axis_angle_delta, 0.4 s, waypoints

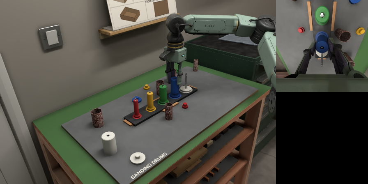R 685 12 108, 0 0 -100, 100 0 0, 37. Base. Camera 44 733 579, 69 -54 -48, -65 -76 -7

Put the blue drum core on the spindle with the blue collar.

position: 0.0 0.0 -1.1; rotation: 0.72 -0.24 -0.65 0.1; gripper: 3.2
base: 0.0 0.0 0.0
